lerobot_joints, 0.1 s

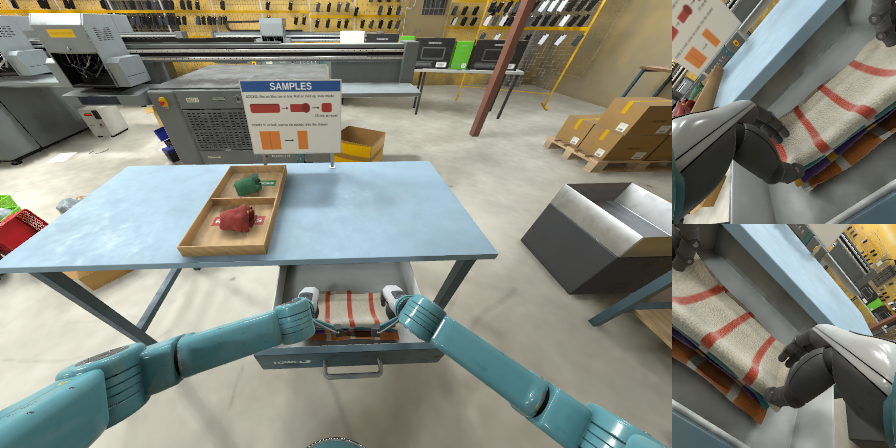R joints 23 30 -48 107 3 -70 52, 452 -148 764, 1 0 -100, 100 3 1, 46, tips 15 16 124, 21 77 125, 4 78 125. L joints 42 23 -75 101 4 -78 76, 447 66 763, 0 0 -100, -100 -3 0, 47, tips 15 -16 124, 21 -78 125, 4 -77 125. Torso joints 319. Base. Head 0 42. Camera 148 0 1381, 74 0 -67, 0 -100 0
{"right_j1.pos": 22.8, "right_j2.pos": 29.7, "right_j3.pos": -48.4, "right_j4.pos": 106.7, "right_j5.pos": 3.0, "right_j6.pos": -69.9, "right_j7.pos": 52.4, "right_grip.pos": 48, "right_thumb_x.pos": 15.0, "right_thumb_y.pos": 16.2, "right_thumb_z.pos": 124.2, "right_index_x.pos": 21.0, "right_index_y.pos": 76.9, "right_index_z.pos": 125.0, "right_middle_x.pos": 4.0, "right_middle_y.pos": 77.5, "right_middle_z.pos": 125.3, "left_j1.pos": 41.5, "left_j2.pos": 23.3, "left_j3.pos": -74.6, "left_j4.pos": 100.6, "left_j5.pos": 3.8, "left_j6.pos": -78.4, "left_j7.pos": 76.3, "left_grip.pos": 49, "left_thumb_x.pos": 14.8, "left_thumb_y.pos": -15.8, "left_thumb_z.pos": 124.3, "left_index_x.pos": 21.0, "left_index_y.pos": -77.8, "left_index_z.pos": 125.2, "left_middle_x.pos": 3.9, "left_middle_y.pos": -77.5, "left_middle_z.pos": 125.1, "t1.pos": 319.2, "forward.pos": 0.0, "left.pos": 0.0, "turn_left.pos": 0.0, "pan.pos": -0.1, "tilt.pos": 42.1}

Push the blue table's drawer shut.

{"right_j1.pos": 22.8, "right_j2.pos": 29.8, "right_j3.pos": -48.3, "right_j4.pos": 107.4, "right_j5.pos": 3.1, "right_j6.pos": -70.5, "right_j7.pos": 52.4, "right_grip.pos": 47, "right_thumb_x.pos": 14.8, "right_thumb_y.pos": 16.7, "right_thumb_z.pos": 124.6, "right_index_x.pos": 20.9, "right_index_y.pos": 76.8, "right_index_z.pos": 124.9, "right_middle_x.pos": 3.9, "right_middle_y.pos": 77.7, "right_middle_z.pos": 125.6, "left_j1.pos": 41.5, "left_j2.pos": 23.4, "left_j3.pos": -74.5, "left_j4.pos": 101.4, "left_j5.pos": 3.9, "left_j6.pos": -79.1, "left_j7.pos": 76.3, "left_grip.pos": 47, "left_thumb_x.pos": 14.7, "left_thumb_y.pos": -16.5, "left_thumb_z.pos": 124.3, "left_index_x.pos": 21.6, "left_index_y.pos": -76.8, "left_index_z.pos": 125.5, "left_middle_x.pos": 3.9, "left_middle_y.pos": -76.5, "left_middle_z.pos": 125.1, "t1.pos": 319.2, "forward.pos": 0.0, "left.pos": 0.0, "turn_left.pos": 0.0, "pan.pos": 0.0, "tilt.pos": 42.0}
